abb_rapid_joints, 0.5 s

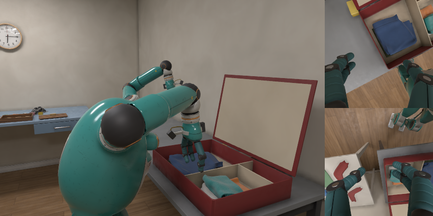R joints 138 109 -93 141 116 -87 -48, 309 -284 280, 12 6 -99, -30 96 2, 61, tips 0 -40 145, 12 39 147, -12 39 146. L joints 136 127 -81 122 -63 105 -69, 302 424 362, 23 -8 -97, -14 -99 5, 111, tips 0 65 145, 12 -64 147, -12 -63 147. Torso joints 439. Base. Camera 170 -1036 608, 4 98 -18, 100 -4 0
T_ROB_R: MoveAbsJ [137.7,109.5,-92.7,141.0,115.5,-87.4,-48.1], vmax, fine, tool0;
T_ROB_R: g_MoveTo 61.2;
T_ROB_R: Set_thumb [0.0,-39.8,145.3];
T_ROB_R: Set_index [11.5,38.5,146.6];
T_ROB_R: Set_middle [-11.5,38.6,146.3];
T_ROB_L: MoveAbsJ [136.4,127.3,-81.2,122.2,-62.9,104.6,-68.8], vmax, fine, tool0;
T_ROB_L: g_MoveTo 111.3;
T_ROB_L: Set_thumb [0.0,65.0,145.4];
T_ROB_L: Set_index [11.5,-63.8,147.0];
T_ROB_L: Set_middle [-11.5,-63.1,147.0];
Set_torso [439.4];
Set_base [0.0,0.0,0.0];

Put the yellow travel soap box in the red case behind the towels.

T_ROB_R: MoveAbsJ [137.7,109.4,-92.7,140.9,115.5,-87.4,-48.2], vmax, fine, tool0;
T_ROB_R: g_MoveTo 61.6;
T_ROB_R: Set_thumb [0.0,-39.4,145.3];
T_ROB_R: Set_middle [-11.5,38.5,146.4];
T_ROB_L: MoveAbsJ [136.5,131.7,-81.7,116.8,-64.3,108.0,-92.8], vmax, fine, tool0;
T_ROB_L: g_MoveTo 115.5;
T_ROB_L: Set_thumb [0.0,67.0,145.4];
T_ROB_L: Set_index [11.5,-65.8,147.0];
T_ROB_L: Set_middle [-11.5,-65.1,147.0];
Set_base [0.0,0.1,0.0];
